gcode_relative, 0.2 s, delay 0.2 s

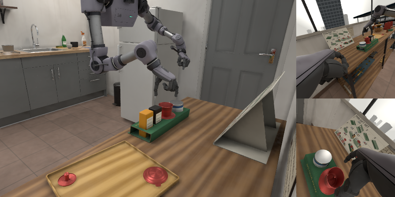R 452 -234 153, 0 0 -100, 95 32 0, 53, tips 15 0 124, 25 93 125, 5 44 74, -11 40 66, -27 38 59. L 330 331 167, -13 -43 -89, -80 57 -16, 0, tips 33 -78 95, 26 -111 121, 5 -40 64, -11 -38 59, -27 -36 55. Base. Camera 754 -1034 435, -42 84 -34, 89 45 3

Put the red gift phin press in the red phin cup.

T1 G91 G1 X0.0 Y0.0 Z0.0 A0.0 B0.0 C0.0 S69.4
T1 M100 (thumb) -0.1 -1.9 -1.0
T1 M100 (index) 0.2 1.6 -0.9
